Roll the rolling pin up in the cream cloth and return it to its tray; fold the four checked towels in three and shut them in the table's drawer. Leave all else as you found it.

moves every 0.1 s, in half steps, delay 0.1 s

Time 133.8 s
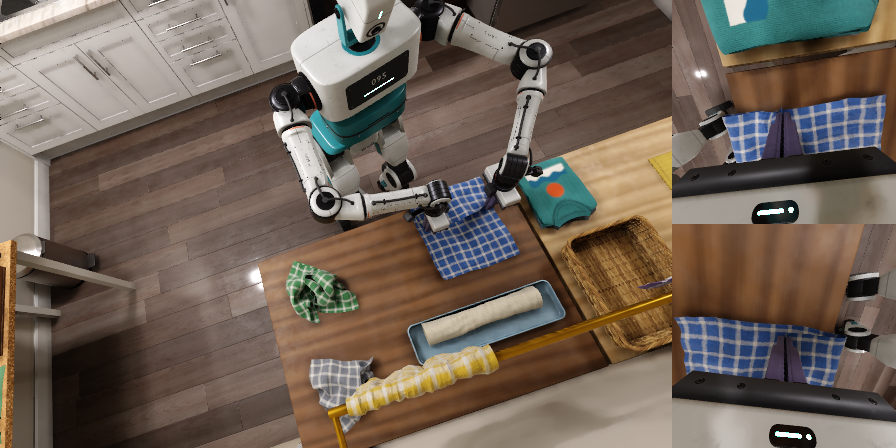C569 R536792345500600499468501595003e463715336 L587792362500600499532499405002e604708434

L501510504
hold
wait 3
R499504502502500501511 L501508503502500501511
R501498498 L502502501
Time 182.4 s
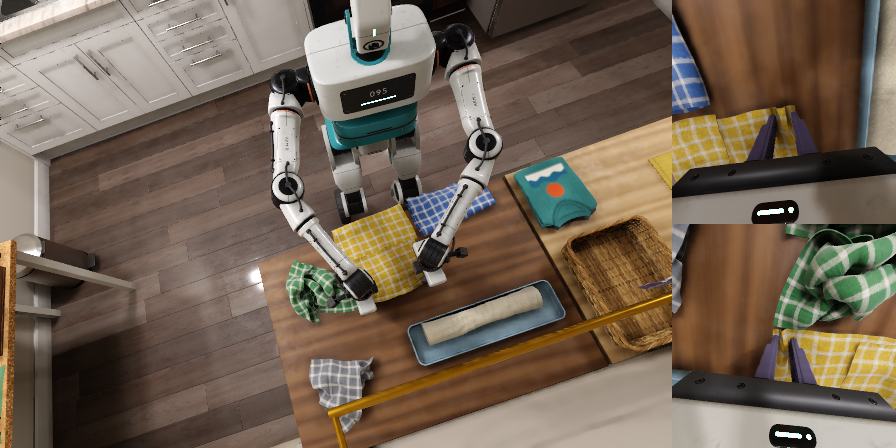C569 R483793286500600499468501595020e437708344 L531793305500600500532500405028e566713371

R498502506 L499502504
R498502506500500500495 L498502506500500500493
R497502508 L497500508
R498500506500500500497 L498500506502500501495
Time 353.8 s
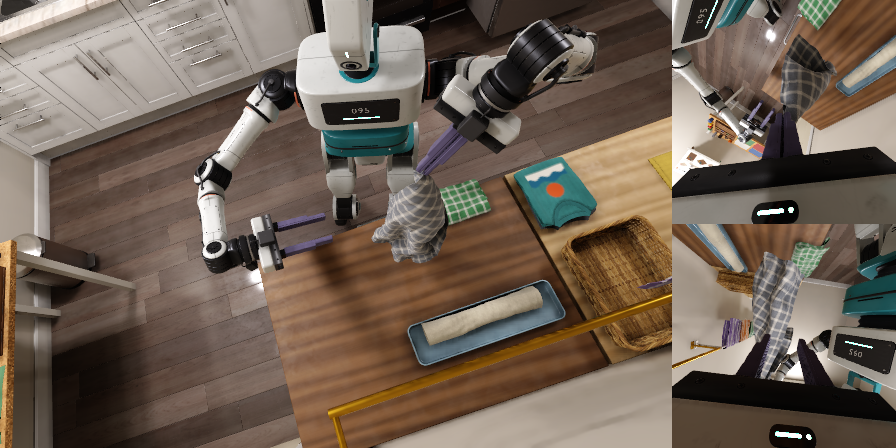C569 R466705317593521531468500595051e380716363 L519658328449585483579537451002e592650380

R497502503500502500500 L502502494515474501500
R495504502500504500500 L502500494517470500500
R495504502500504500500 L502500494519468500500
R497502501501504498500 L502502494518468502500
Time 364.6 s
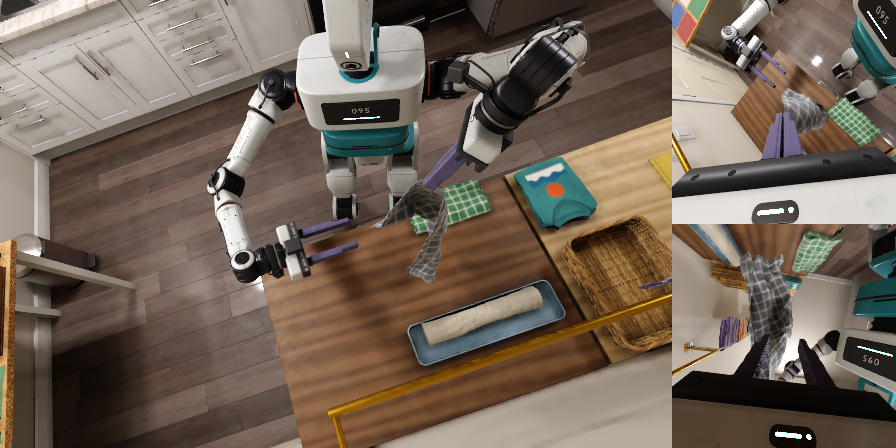C569 R481709315592518534465500594054e389719357 L522658320456588485530531590002e585645381

hold
hold
hold
hold
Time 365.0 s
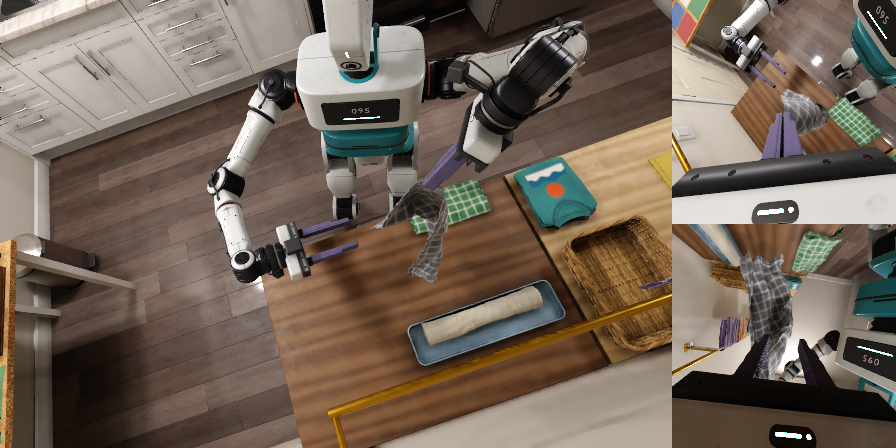C569 R481709315592518534465500594054e389719357 L522658320456588485530531590002e585645381

hold
hold
hold
hold
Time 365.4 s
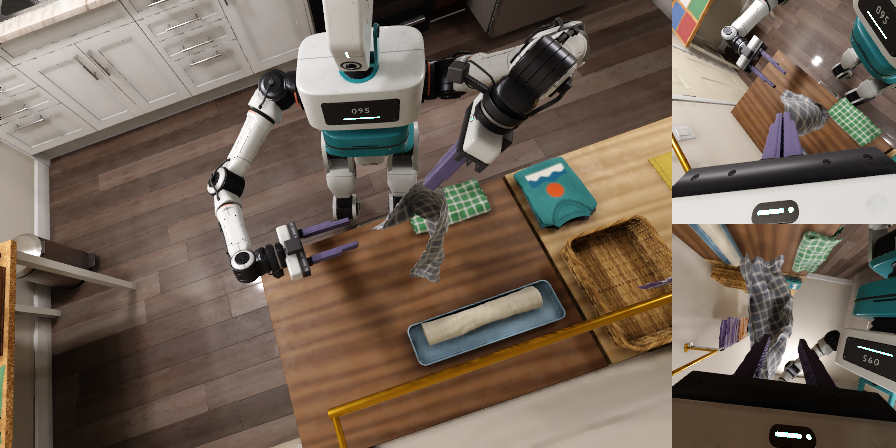C569 R481709315592518534465500594054e389719357 L522658320456588485530531590002e585644381

R519500500501494496497
R538500500503488492493
R544500502503486491500
R540500507503488492495
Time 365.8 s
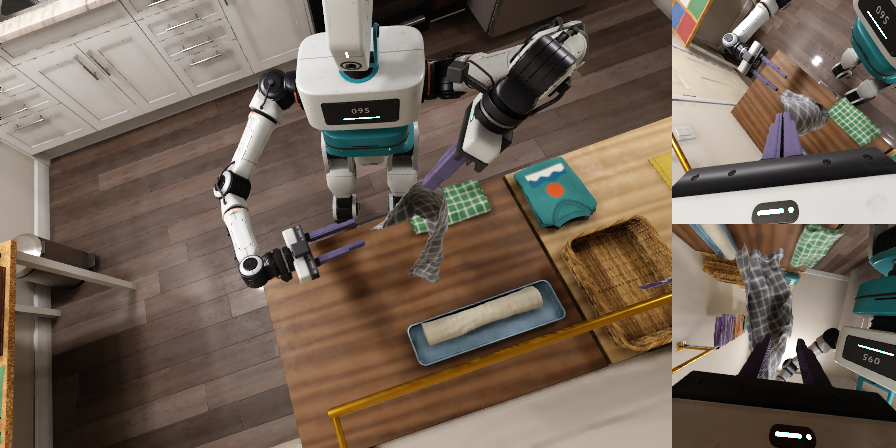C569 R487709315590513541458500591047e396720353 L522658320456588485530531590002e585644381

R538502513502492494500
R537504515501496498497
R533504515500500500500
R523502512
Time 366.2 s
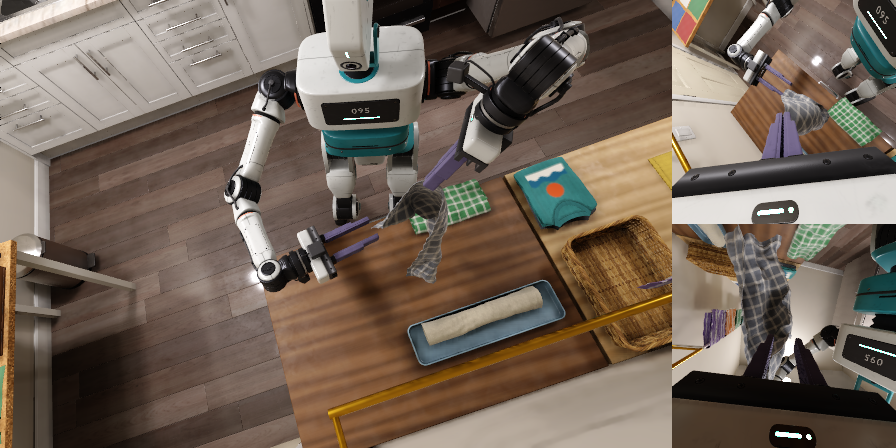C569 R495709318589511545455500589039e401722352 L522658320456588485530531590002e585644381

R512502508
hold
R500500500
R498500499500500500462
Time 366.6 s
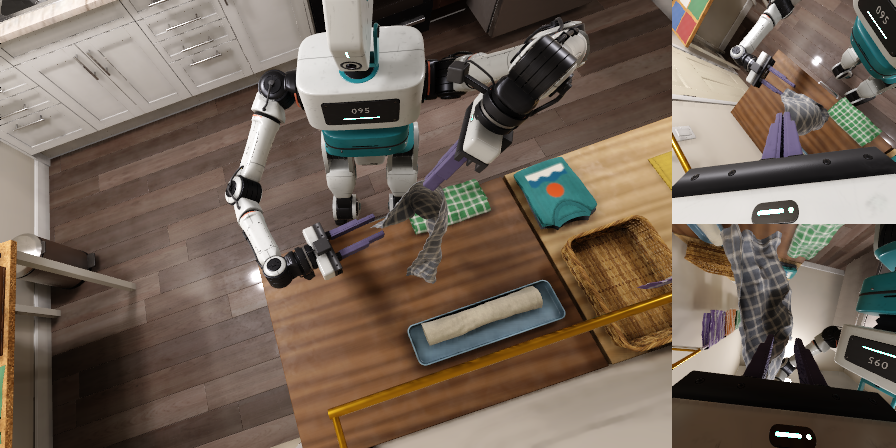C569 R497710319589511544455500589039e401723352 L522658320456588485530531590002e585644381

hold
R500500500
hold
hold
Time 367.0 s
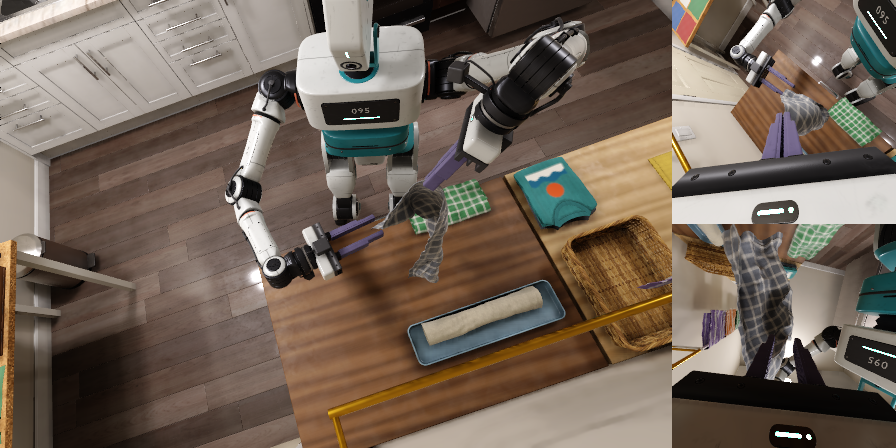C569 R497710319589511544455500589013e401723352 L522658320456588485530531590002e585645381

hold
hold
hold
hold
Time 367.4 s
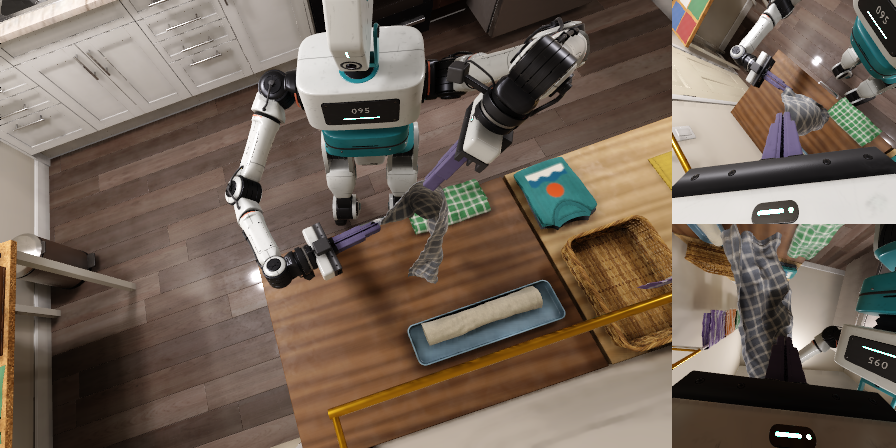C569 R497710319589511544455500589002e401723352 L522658320456588485530531590002e585645381

hold
hold
hold
hold
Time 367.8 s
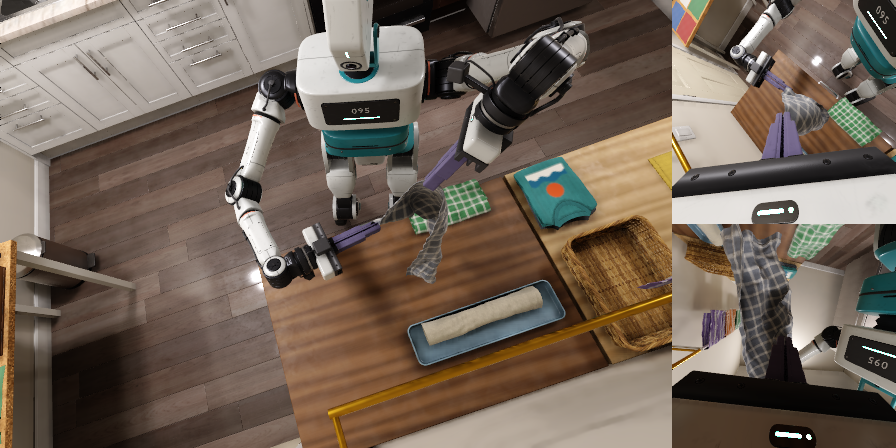C569 R497710319589511544455500589002e401723352 L522658320456588485530531590002e585645381

hold
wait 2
R491492490492508506500 L494502492499498504500
R481484481483514513500 L489504483497496508500
R476480477480516516500 L488504481496496507500
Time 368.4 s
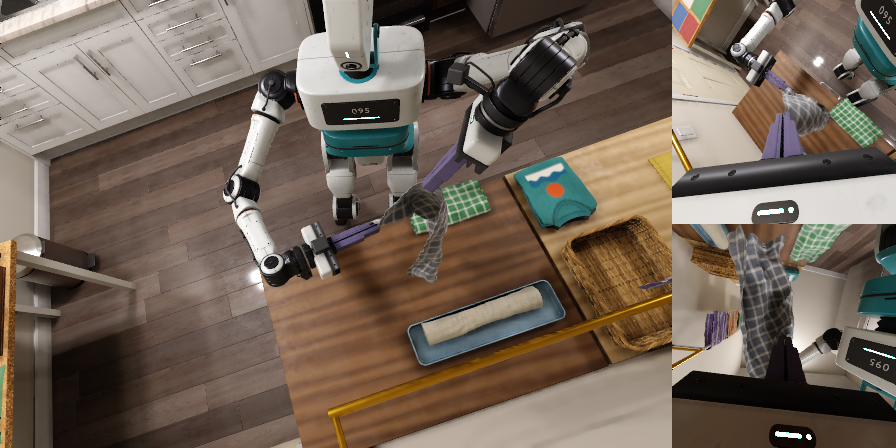C569 R495708317591517539460504592002e398720352 L521659319454587483528532591002e586645380

R476482477480516516500 L489502482496496507500
R476480477480518514500 L489504482496496507500
R476480477480518514500 L489504482495496509500
R474480476480516514500 L489504482495496509500
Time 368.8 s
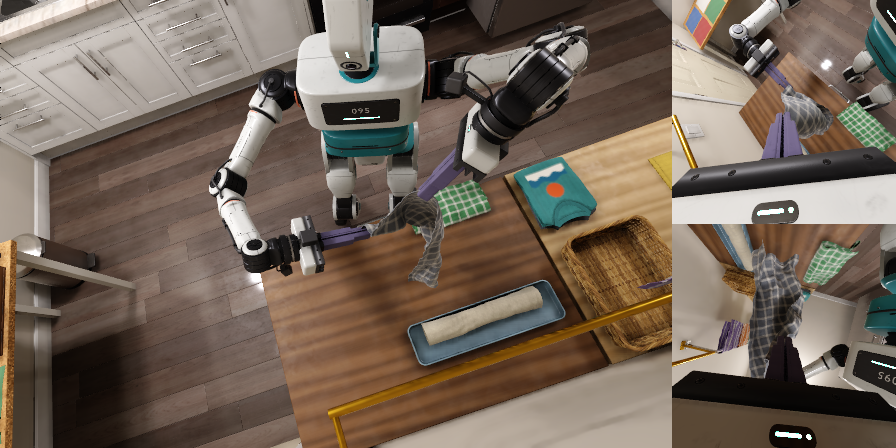C569 R490704312592533523471514595002e391713354 L519660315450584479523537590002e587647379

R474480476480516516500 L489504482496496507500
R476480477480518516500 L488504481494496506500
R474480478480518514500e472460514 L488504481493496508500
R474480478480516514500 L489504482495496509500
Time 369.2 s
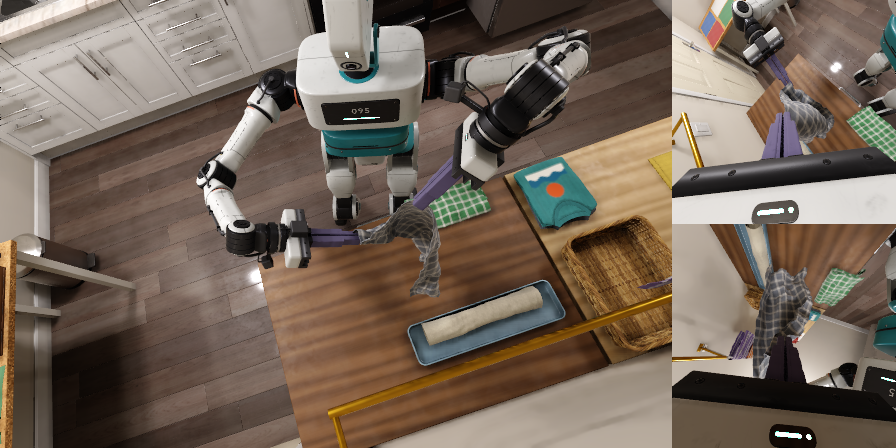C569 R484699307589546506481525595002e386705356 L516661311446580474519542589002e589648379

R474478476480516516500 L489504482496496507500
R474480476480516516500 L489504482496498507500
R472478476480518514500 L489502482496498507500
R472478478480518514500 L489502482495496509500
